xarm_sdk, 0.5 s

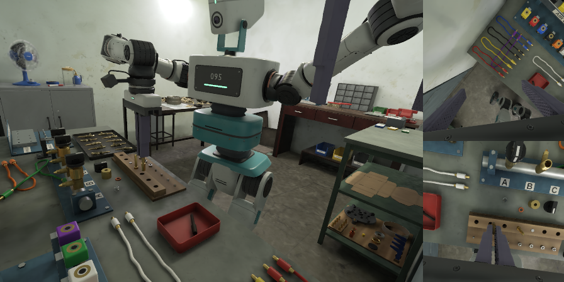R 451 -19 955, 0 0 -100, -21 -98 0, 6. L 464 464 1175, 0 0 -100, 59 -81 0, 128. Base. Camera 811 461 1195, -78 -54 -32, -59 81 8
right.set_servo_cartesian([451.4, -19.1, 955.3, -179.9, -0.1, -12.4])
right.set_gripper_position(42)
left.set_servo_cartesian([463.6, 464.1, 1174.9, -180.0, -0.2, 36.1])
left.set_gripper_position(850)
base.move(0.0, 0.0, 0.0)

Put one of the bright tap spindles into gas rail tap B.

right.set_servo_cartesian([520.7, -95.6, 1001.2, -179.9, 0.0, -12.4])
right.set_gripper_position(3)
left.set_servo_cartesian([463.7, 463.7, 1175.1, -179.9, -0.2, 36.1])
